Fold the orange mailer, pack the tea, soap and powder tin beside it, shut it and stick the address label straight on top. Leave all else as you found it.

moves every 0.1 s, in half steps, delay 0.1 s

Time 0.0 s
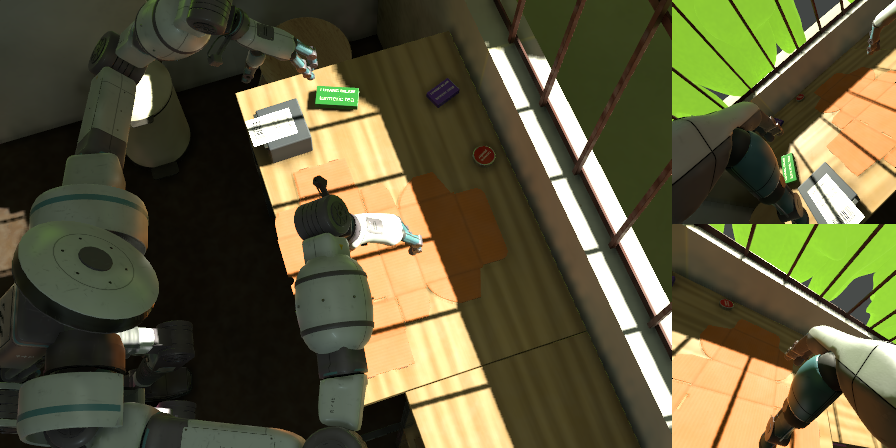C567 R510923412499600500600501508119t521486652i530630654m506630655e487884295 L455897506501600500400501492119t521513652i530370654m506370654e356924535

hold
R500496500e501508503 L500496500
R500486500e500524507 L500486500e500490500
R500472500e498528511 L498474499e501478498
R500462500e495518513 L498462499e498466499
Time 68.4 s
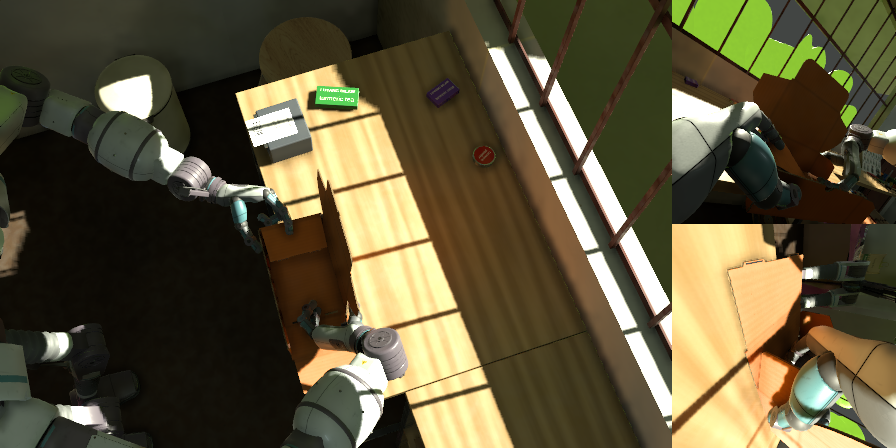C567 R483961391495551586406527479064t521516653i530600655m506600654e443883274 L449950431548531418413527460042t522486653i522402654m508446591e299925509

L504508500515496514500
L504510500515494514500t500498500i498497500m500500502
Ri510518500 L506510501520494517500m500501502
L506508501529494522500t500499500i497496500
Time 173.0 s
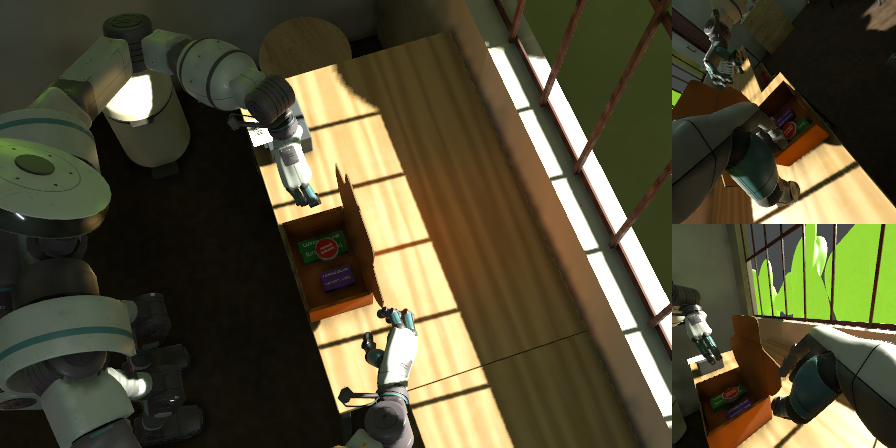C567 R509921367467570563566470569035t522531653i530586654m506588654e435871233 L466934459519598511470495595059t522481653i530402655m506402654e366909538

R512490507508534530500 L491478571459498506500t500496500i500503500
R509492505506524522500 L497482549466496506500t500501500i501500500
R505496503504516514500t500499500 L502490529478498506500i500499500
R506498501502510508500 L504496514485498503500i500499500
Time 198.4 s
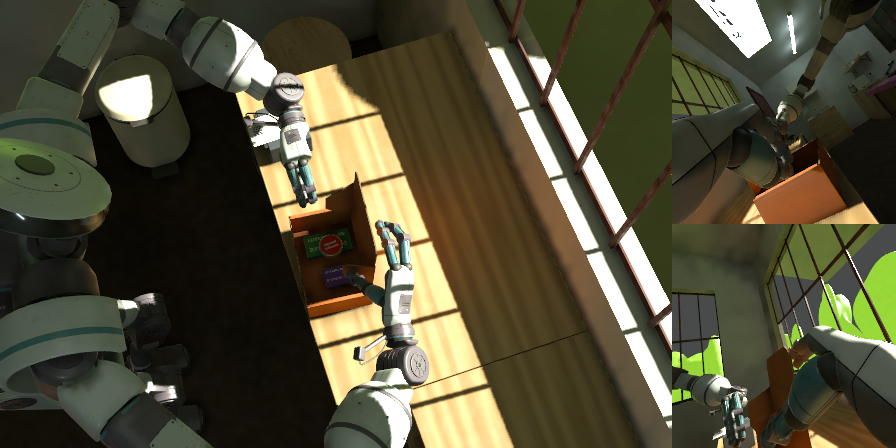C567 R504912405451530582551434554113t521491653i530624655m506624654e465872260 L467939450521567429482574564000t521452653i530435655m506435654e363880550

Lt502480492i499514494m500507497
Lt503472487i499520491m500509495
R500500500 L501498498t503480492i499515494m500505497
R498498499 L499498497t502489496i500509497m500502500
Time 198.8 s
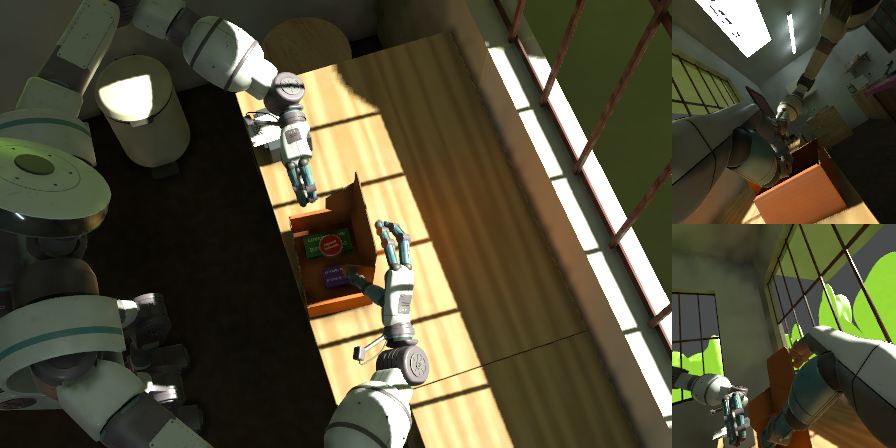C567 R504912405451530582551434554113t521491653i530624655m506624654e465872260 L467939450521567429481574564000t520448652i529436654m506439653e363880550

Lt501497499i501504499m500499501
Rt500501501 L498498499t501502500i501501500m500497502
Li501501500m500498501
L500500500
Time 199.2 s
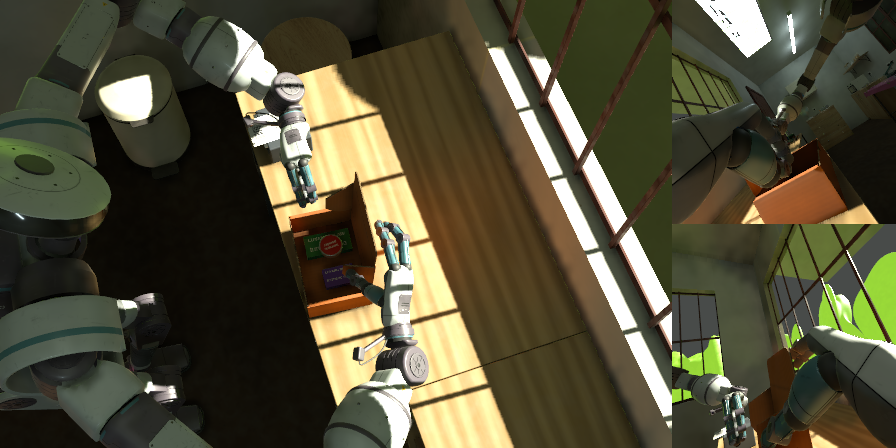C567 R504912405451530582551434554113t521491653i530624655m506624654e465872260 L467939449521567429481574564000t521450652i530436655m506438654e363879550

L501508498498502499500i500501499
L502526489497504498500t501491497i499506497m500502498
R499502502 L505540484496504500500t503480492i499513494m501506497
Rt501501500 L503540488t503480492m501506497
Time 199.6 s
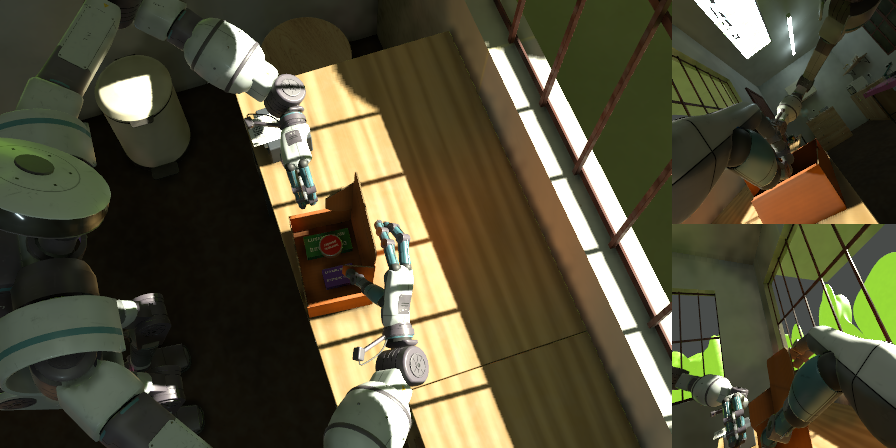C567 R504912405451530582551434555112t521492653i530624655m506624654e465872260 L467941448520566428483575564000t521451652i530436654m506437654e364881549

L502528497t502489496i500507497m500503499
L498514499t501497499i499502499m500499500
Lt500503501i499500501m500499501
L501510498i499500500
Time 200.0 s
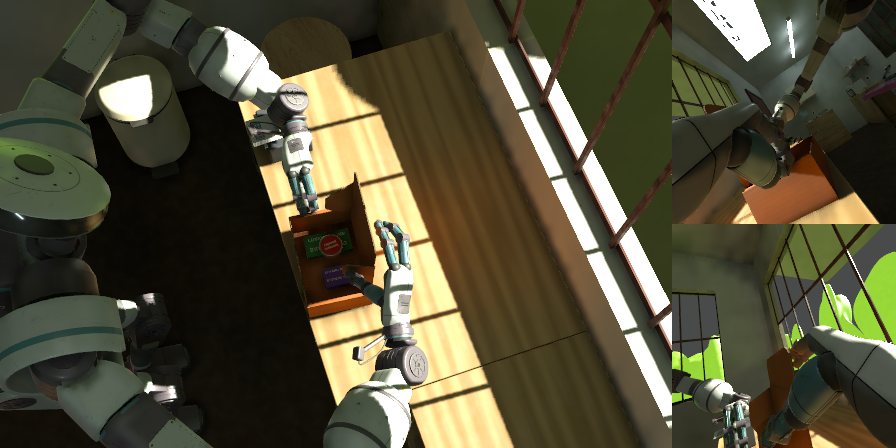C567 R503912405451530582551434555112t521492653i530624655m506624654e465872260 L467946447520565426484576563000t520448651i531436654m506437653e366885548

Lt500502500i500501500m500501500
Rt500500501 Lt501499499i500502499m500502500
L499510497t501497499i500502499
L501512498
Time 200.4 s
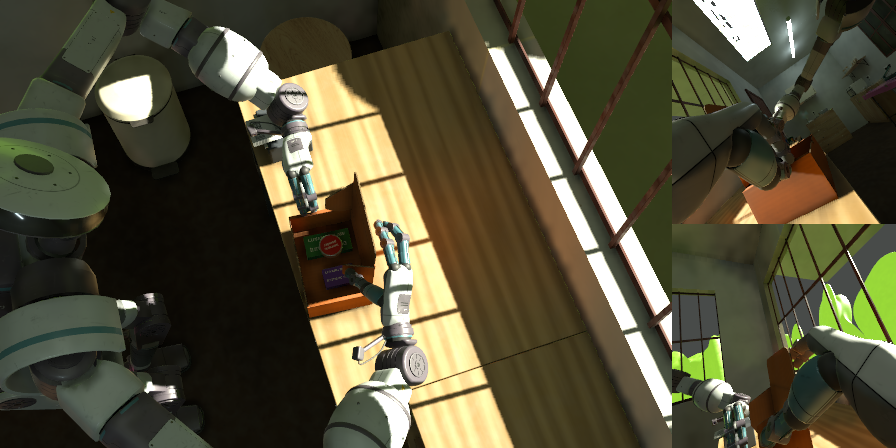C567 R503912405451530582551434555112t522492653i530624655m506624654e465872260 L467946447520565426484576563000t520451652i531436655m506436654e366885548

Rt500501500 Lt501498500
Rt499500500 L502514497t501500500i500501500m500502500
Rt501500500
Rt499500500
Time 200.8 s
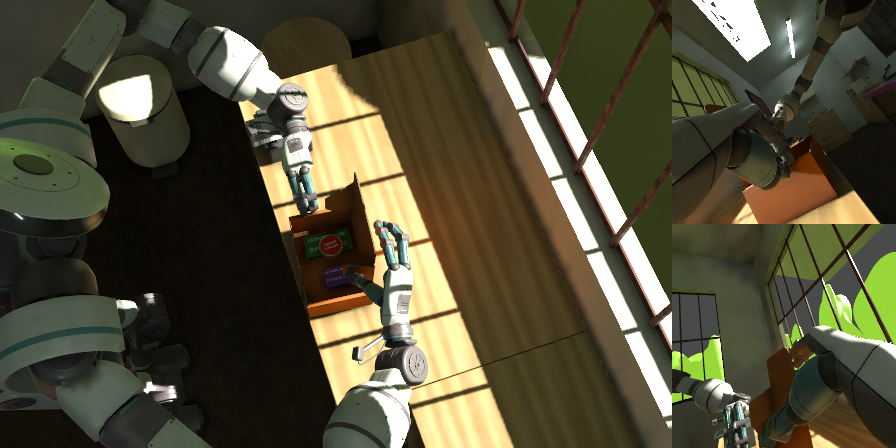C567 R503912405451530582551434555112t522492653i530624655m506624654e465872260 L467946447520565426484576562000t520450652i531436654m506435654e366885548

Lt501498500i499502500
Lt501496499i499503499
Lt501497500
Lt501499500i500501499m500502500
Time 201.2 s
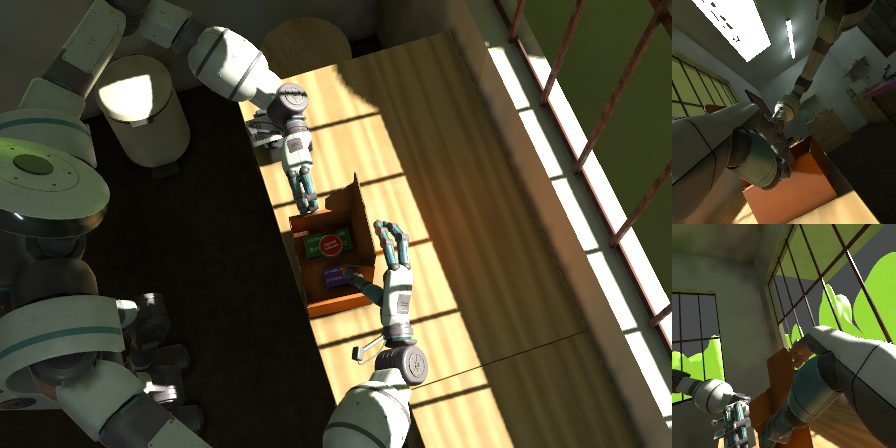C567 R503912405451530582551434554113t521491653i530624655m506624654e465872260 L467946447520564426484576562000t520451652i530437655m506435654e366885548

R501500503501500498500t500499500i500498500m500497500
R500500512502502492500i500495500m500495500
R498502520504502486500m500495500 L502514497
R497502521505502484500t500504501i500500501m500501500
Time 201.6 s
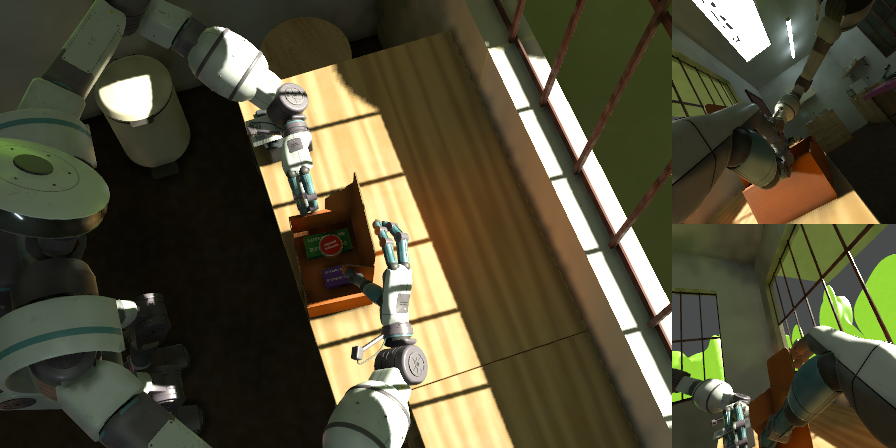C567 R503912406452530583550432554111t522490653i530622655m506622654e465872260 L467946447520564426484576562000t520450652i530436655m506435654e366885548

R498502520503504483500t500507502i500500501m500501500
R497502517504504481500
R497500512506500478500t500506501i500497500m500499500
R498502511506500478500 Lt501499500
